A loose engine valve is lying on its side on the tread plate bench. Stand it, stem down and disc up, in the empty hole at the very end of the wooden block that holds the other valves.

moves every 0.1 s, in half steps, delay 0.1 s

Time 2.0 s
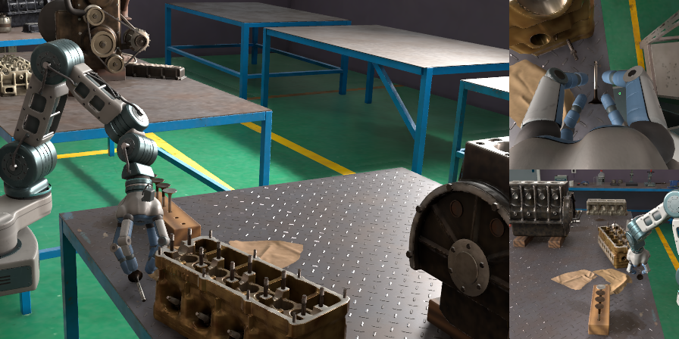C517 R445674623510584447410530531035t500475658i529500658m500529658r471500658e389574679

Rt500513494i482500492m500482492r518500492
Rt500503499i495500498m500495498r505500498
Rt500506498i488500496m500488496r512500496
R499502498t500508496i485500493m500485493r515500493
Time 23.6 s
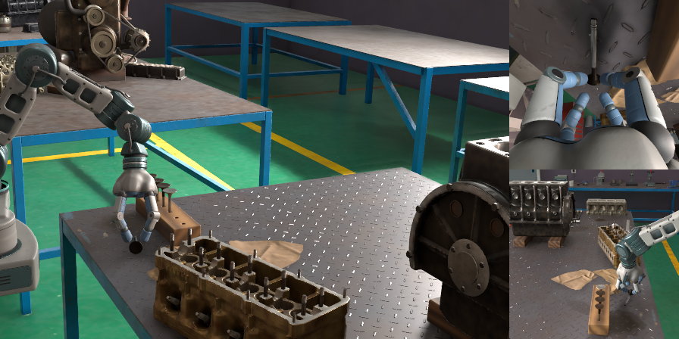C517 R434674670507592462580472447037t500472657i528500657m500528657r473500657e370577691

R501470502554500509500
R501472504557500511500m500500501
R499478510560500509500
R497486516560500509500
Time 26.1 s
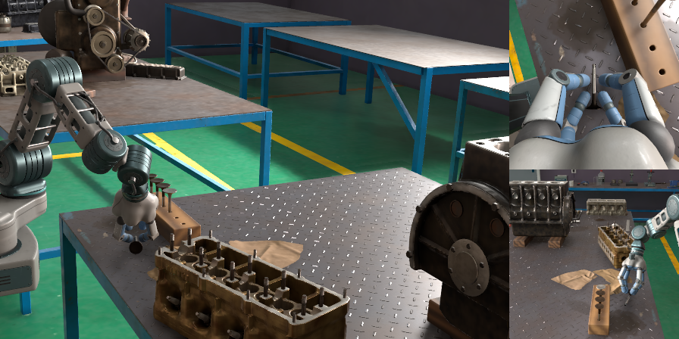C517 R433677678491582557579540454028t500476657i524500658m500523658r476500657e391582662

R500512500500500500500
R500512500
R500512500
R500510500
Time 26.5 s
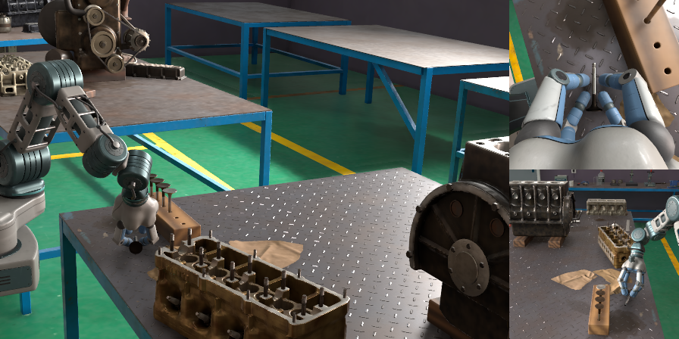C517 R433680678491582557579541454029t500476657i524500658m500524658r476500657e392582661

R500510500
R500512500
R500512500
R500500500
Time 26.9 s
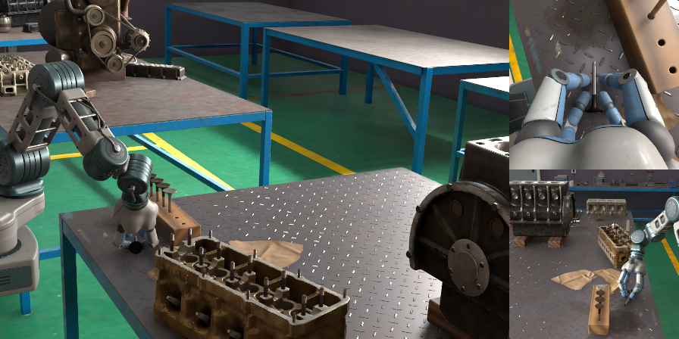C517 R433682678491582557579540454027t500476657i524500658m500522657r478500657e393583661

Rr498500501
Rm500502501r498500501
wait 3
Rt500504500i496500500m500497500r503500500
R501502498t500505500i494500500m500495500r505500500
R501504498t500505500
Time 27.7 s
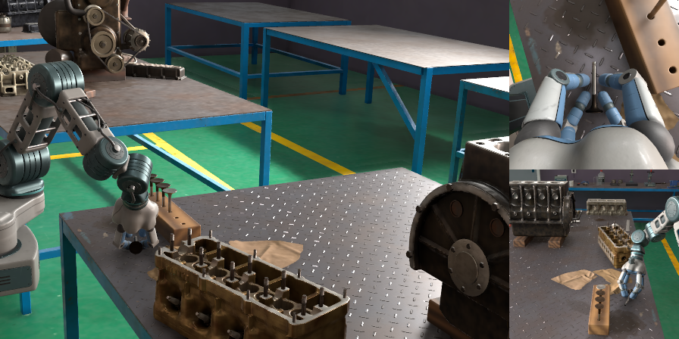C517 R433681678491582557579540454027t500477657i524500658m500523657r477500657e393583661

R500504500t500505500i494500500m500495500r505500500
R500504500t500505500i494500500m500495500r505500500
Rt500505500i494500500r499500500
Rt500505500i494500500m500501500r499500500
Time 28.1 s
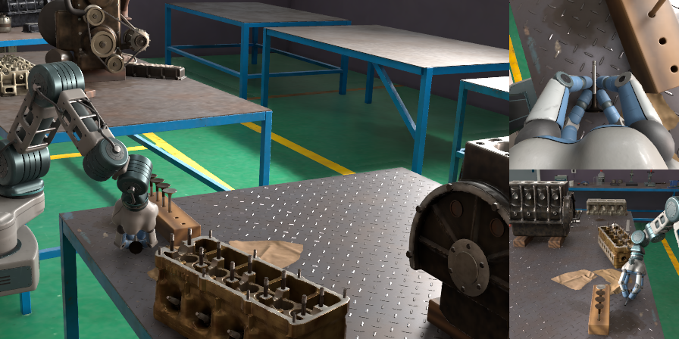C517 R433682678491582557579540454014t500484658i516500658m500517658r483500658e393583661

R499504502t500505500i494500500
Rt500505500i494500499
Rt500506499i494500499
Rt500505499i496500498m500501500
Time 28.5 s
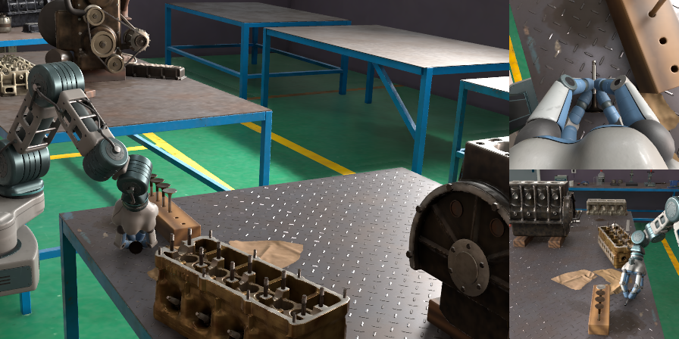C517 R433682678491582557579540454009t500489658i511500659m500517657r483500657e393583661

Rt500504497i493500496m500496498r504500498
Rt500504497i491500495m500494498r505500498
Rt500507495i487500492m500490495r510500495
Rt500508495i486500492m500489495r511500495
R500500500
R500498500t500505497i491500495m500493497r506500497
R502488501501498498500
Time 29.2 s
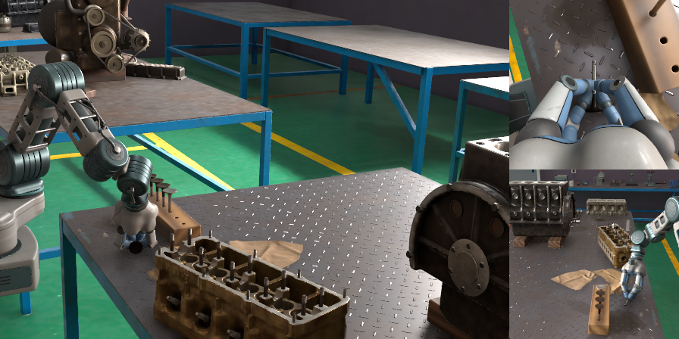C517 R433682678491582557579540454007t500490657i509500657m500516656r484500656e393583661

R502476501502496494500
R502464501506488481500
R503456503508480465500r507500497
R507452504506472452500t500506497i489500494m500492496r508500496
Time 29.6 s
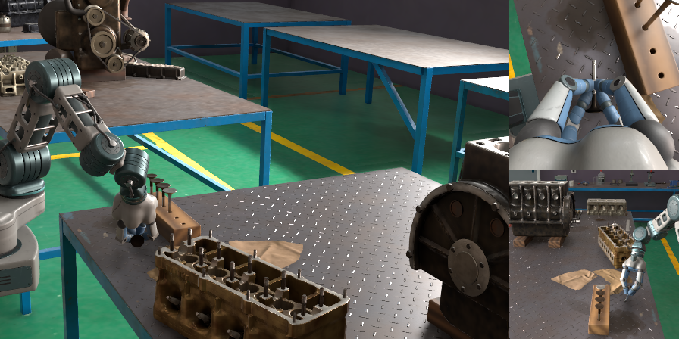C517 R434675678498581559588530462007t500490657i510500658m500516656r484500656e388580662

R509450505504468443500t500507497i488500494m500491496r509500496e461468520
R512454508500468437500t500508496i487500493m500489495r510500495e465464527
R516460509493468438500e466468532
R516464511487468438500m500490495e464474537
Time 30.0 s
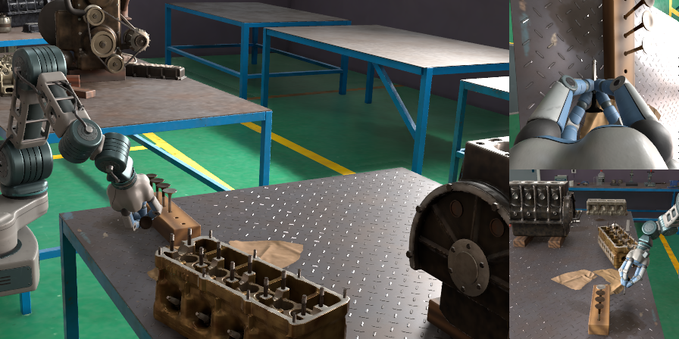C517 R437666680519578560598488485006t500490657i509500658m500515656r484500656e380574667

R518466511481470438500e459482540
R521470513476472441500
R521470514471472443500
R525474514464474446500
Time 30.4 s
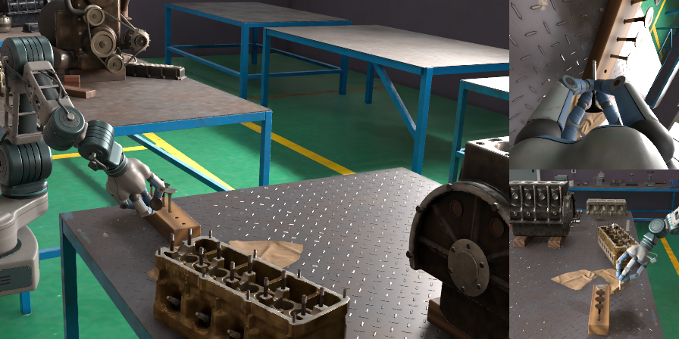C517 R441660682539575554587450507006t500490657i509500658m500515656r484500656e373571674

R527476514459476446500
R528478519454476451500
R532482520451476454500
R535486523447478460500
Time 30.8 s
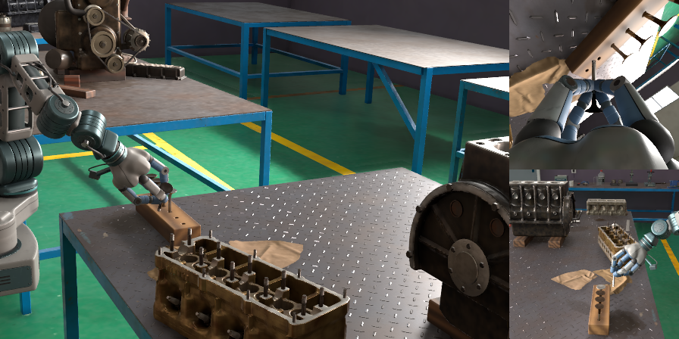C517 R448655685557572540559430540006t500490657i509500658m500515656r484500656e362570683

R539492522444480465500
R537502523446484470500
R532512520454488478500
R521520513470492487500r510500495
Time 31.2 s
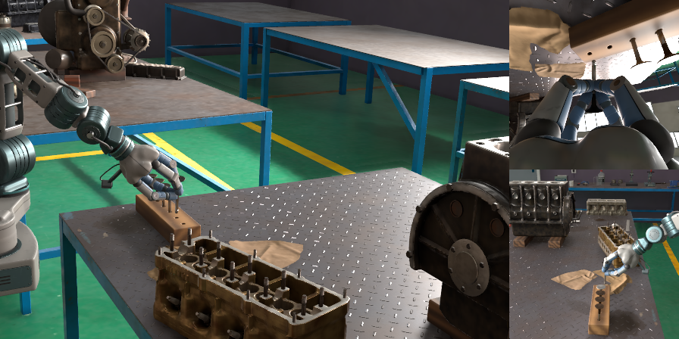C517 R457655689571568520533443575006t500490657i509500658m500515656r484500656e354570686

R513522506485496494500
R506518502
Rt500505498i491500495m500494497r507500497
hold
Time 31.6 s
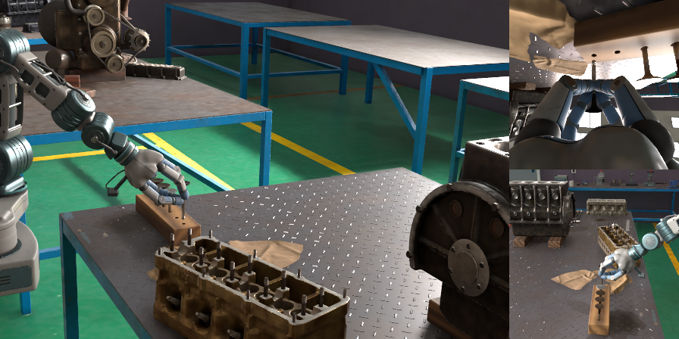C517 R459658690572567517530447579006t500490657i509500658m500515656r484500656e356570686

hold
R500508500500502500500r507500497
R502514501e507504492
R502512501e505506491
Rt500506497i490500495m500493497e500504494
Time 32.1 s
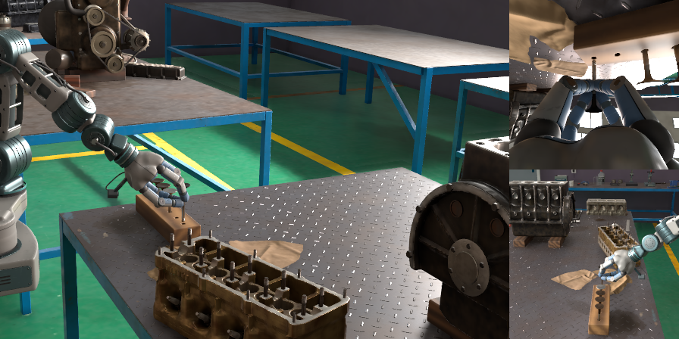C517 R459659690573567516531447579007t500490657i510500658m500516657r484500657e357570685

hold
hold
hold
hold
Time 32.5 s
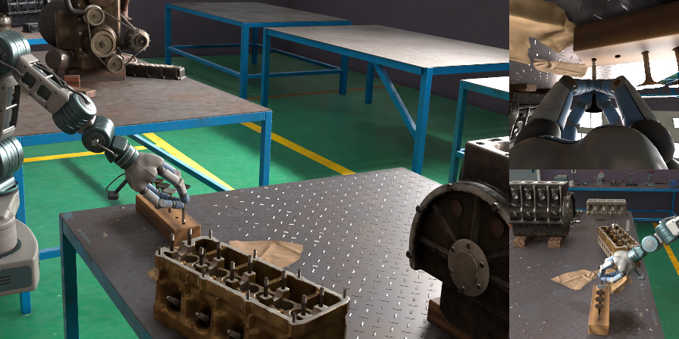C517 R459660690573567516531447579007t500490657i510500658m500516657r484500657e357571684

hold
R500502500501500498500
R500504500
R500504500
R500504500
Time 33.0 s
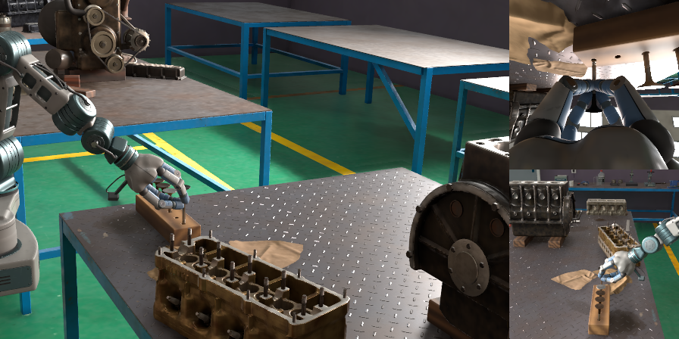C517 R459660690573566517530447579007t500490657i510500658m500516657r484500657e357571684

R500504500
R500506500
R500506500
R500500500t500507496i488500493m500491495r509500495
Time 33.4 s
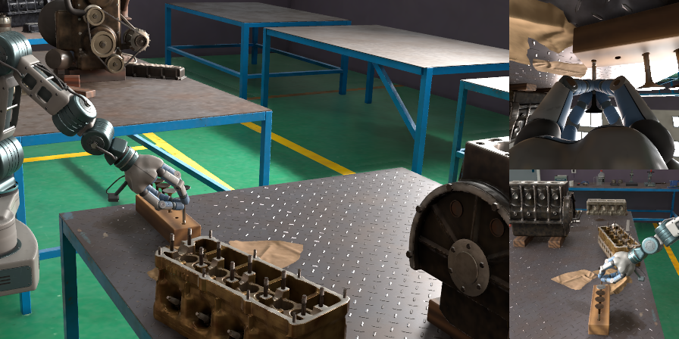C517 R459661690573566517530447579007t500490657i510500658m500516657r484500657e358571684

R500498500
hold
Rr509500496
hold
Rm500491496
Rt500505497i491500495m500494497r506500497
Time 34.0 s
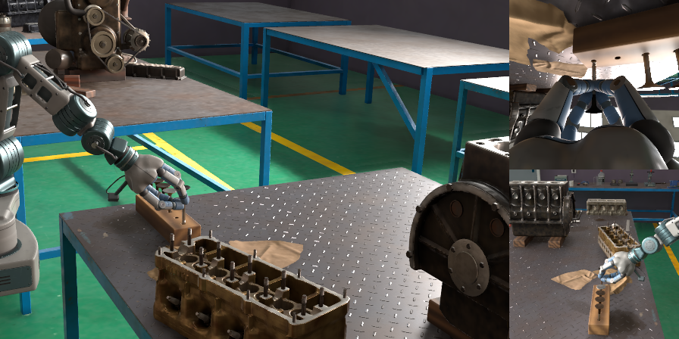C517 R459661690573566517530447579006t500490657i510500657m500516656r484500656e358571684

R498496499
hold
R498498499
hold
R500502500
hold
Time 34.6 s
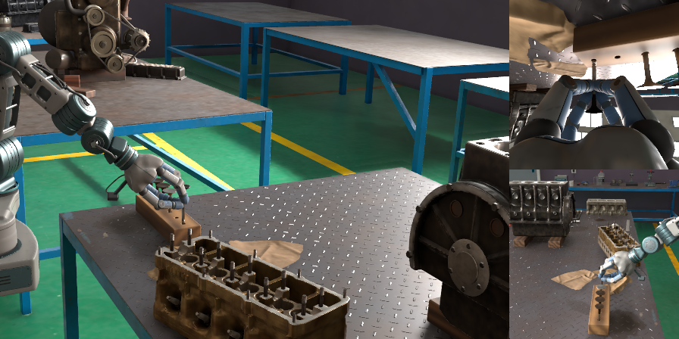C517 R459660690573566517530447579007t500490657i510500657m500516656r484500656e357571684

R500504500
hold
R501504498
R501504498
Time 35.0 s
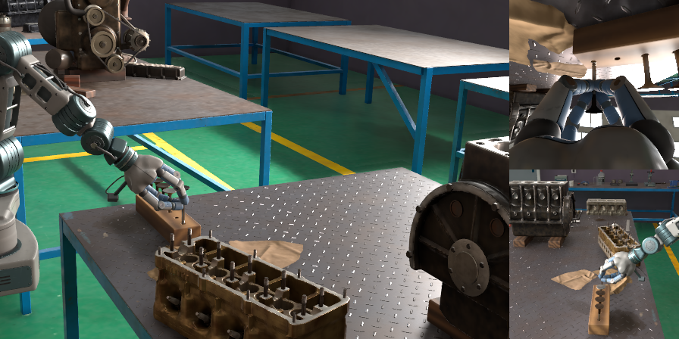C517 R459661690573566517530447579007t500490657i510500657m500516656r484500656e358571684

R500504500
R500504500
R500504500
R500506500
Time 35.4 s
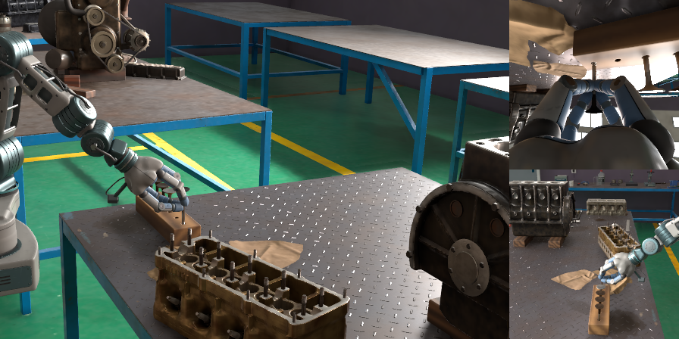C517 R459662690573566517530447579007t500490657i510500657m500516656r484500656e358571684

R500510500i490500495m500493497r507500497
R500512500t500507497i489500494m500491496r509500496
R500512500i487500493m500490495r510500495
R498510499t500508496
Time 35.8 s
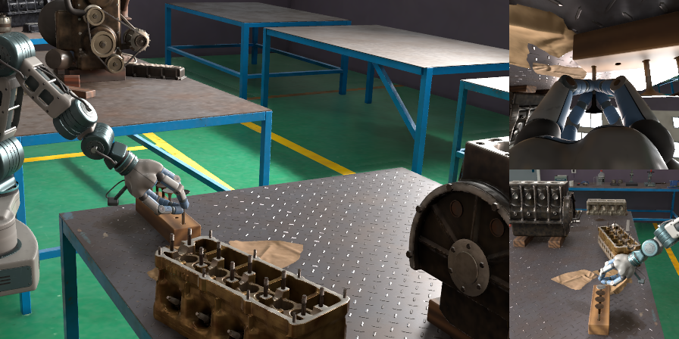C517 R459664690573566517530447579007t500490657i510500657m500516656r484500656e360571684

R498510499
R501512498
R500512500
R500512500
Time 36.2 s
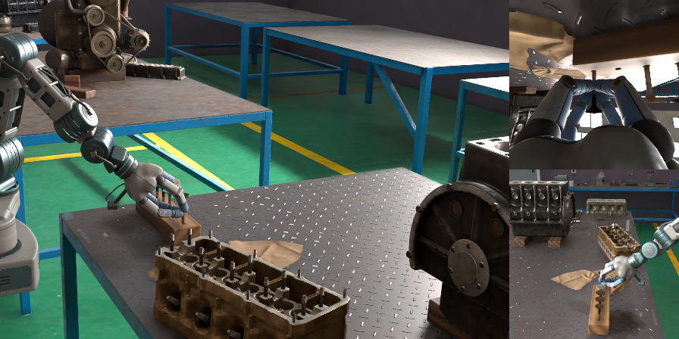C517 R459666690573566516530447579006t500490657i510500657m500515656r484500656e362572683

R500510500
R500510500
R500512500
R500512500
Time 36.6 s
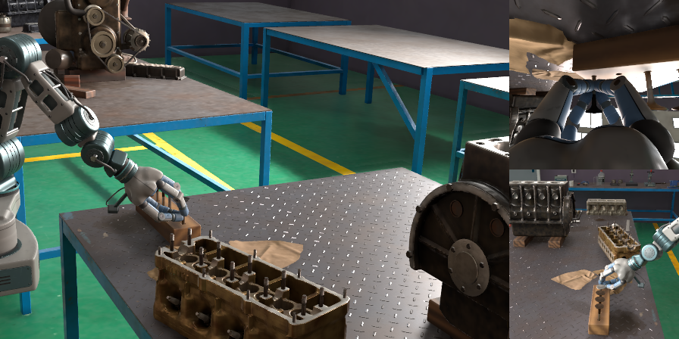C517 R459669690573566517530447579006t500490657i510500657m500515656r484500656e364572683

R500510500
R500508500
R500500500
R500498500
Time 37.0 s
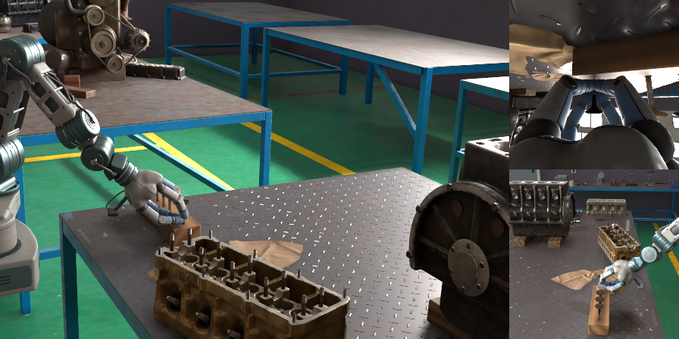C517 R459670690574566517530447579006t500490657i509500657m500515656r484500656e365572683

hold
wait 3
R498498499t500506497i490500495m500492496r508500496
R496494499t500502499i497500498m500497499r503500499
R496490499t500499500i501500500m500501500r499500500
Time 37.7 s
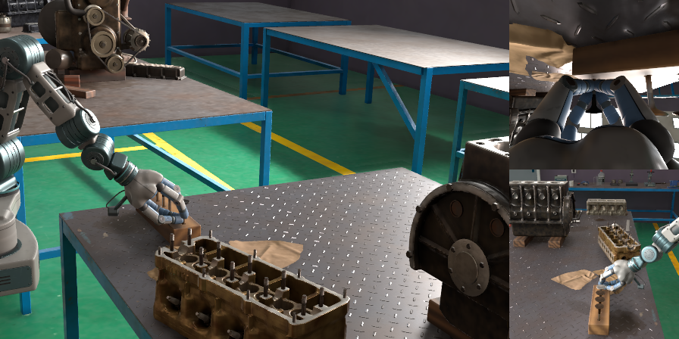C517 R459670690573566516530447579006t500490657i510500657m500515656r484500656e365572683

R494488498t500497500i503500500m500503500r497500500e480500498
R488488497t500495500i505500500m500505500r495500500
R480488496t500485500i516500500m500516500r484500500
R473488494t500485500m500518500r482500500
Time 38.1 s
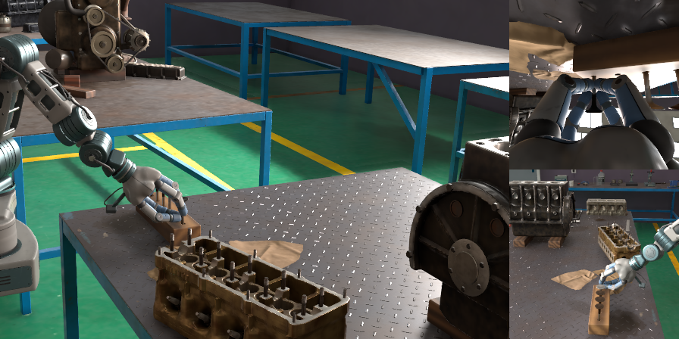C517 R456668690573566517530447579015t500486657i514500658m500520657r480500657e360572683

R463484491m500513500r487500500
R455474491m500501500r499500500e437492496
R451466488m500495500r505500500e424494496
R453454488e420492502
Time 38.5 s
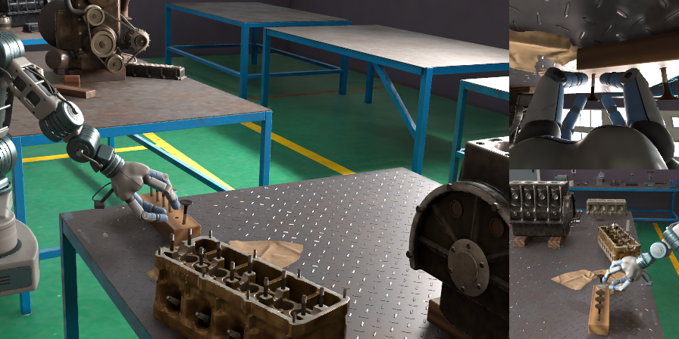C517 R450664688573566517530447579042t500472657i527500658m500534657r466500657e351571683

R461448491
R473446494
R481450494
R490462497
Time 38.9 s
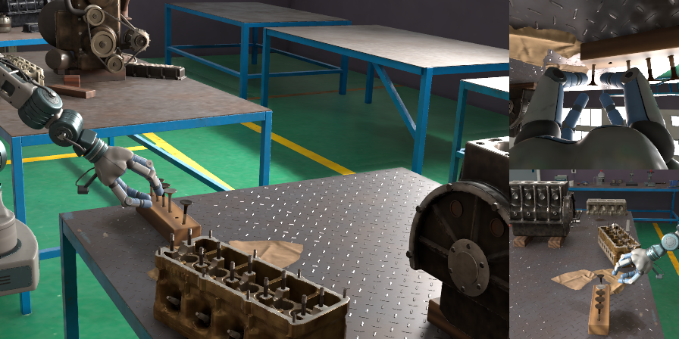C517 R441654686573566517530447579038t500472657i528500658m500528657r471500657e336569684

R496476499
R502488501
hold
R500500500
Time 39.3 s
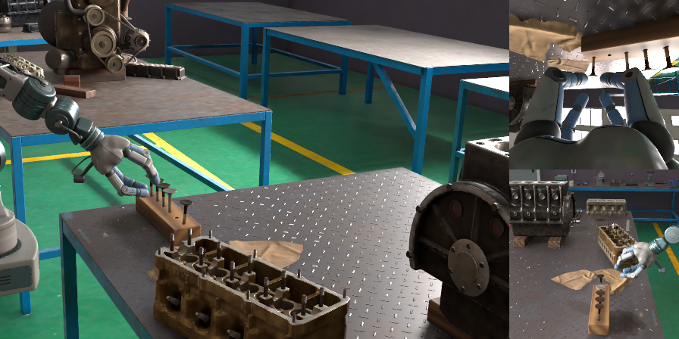C517 R440648686573566516530447579037t500472657i528500658m500528657r472500657e331570685

hold
hold
hold
hold
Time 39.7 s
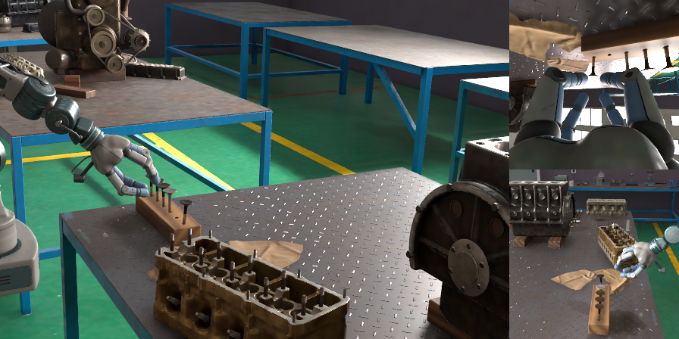C517 R439648686573566517530447579037t500472657i528500658m500528657r472500657e331570685

hold
hold
hold
hold
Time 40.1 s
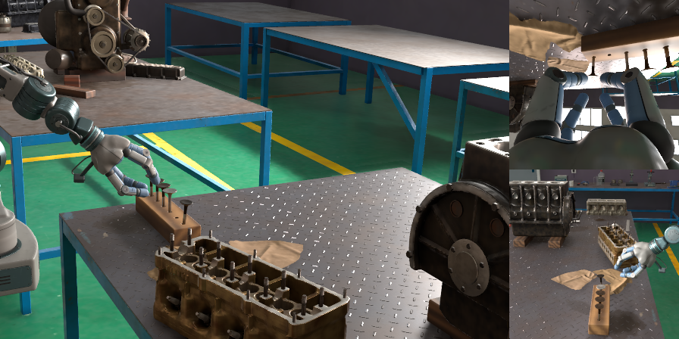C517 R439648686573566517530447579037t500472657i528500658m500528657r472500657e331570685

done
